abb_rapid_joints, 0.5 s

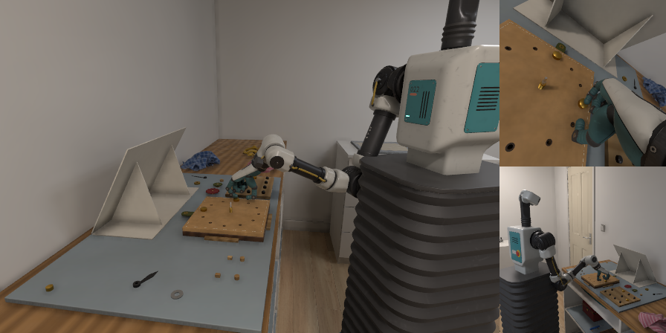R joints 13 -2 103 -20 -82 27, 492 -271 48, 1 0 -100, 87 -50 1, 18, tips 17 23 106, 17 70 107, 6 43 73, -10 41 64, -22 40 57. Torso joints 391. Base. Camera 635 620 434, -18 -94 -28, -98 19 0
MoveAbsJ [13.1,-2.1,102.7,-19.9,-81.7,26.9], vmax, fine, tool0;
g_MoveTo 18.1;
Set_thumb [16.7,23.4,106.3];
Set_index [17.0,69.9,107.1];
Set_middle [6.2,43.2,73.4];
Set_ring [-9.5,40.5,64.3];
Set_little [-21.8,39.8,56.9];
Set_torso [390.7];
Set_base [0.0,0.0,0.0];

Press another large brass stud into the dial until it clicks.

MoveAbsJ [11.2,-2.2,100.3,-20.1,-77.8,28.3], vmax, fine, tool0;
g_MoveTo 17.5;
Set_thumb [16.8,23.2,106.2];
Set_index [16.6,69.9,108.3];
Set_middle [6.3,43.6,74.2];
Set_ring [-9.5,40.5,65.0];
Set_little [-21.2,39.1,59.6];
